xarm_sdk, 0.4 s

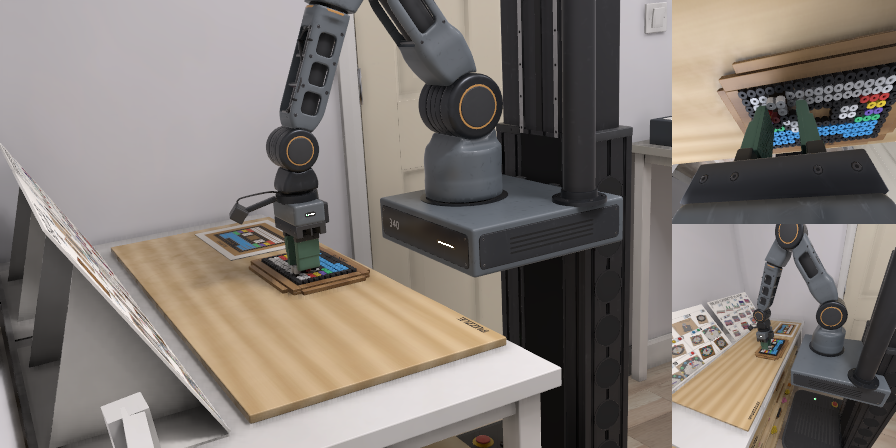R 382 -6 830, 0 0 -100, 1 -100 0, 29. Base. Camera 832 1145 1208, -40 -88 -25, -90 43 -8
arm.set_servo_cartesian([382.3, -5.8, 829.7, 179.9, 0.1, 0.8])
arm.set_gripper_position(262)
base.move(0.0, 0.0, 0.0)

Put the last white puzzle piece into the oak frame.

arm.set_servo_cartesian([382.3, -5.8, 821.6, 179.9, 0.1, 0.8])
arm.set_gripper_position(214)
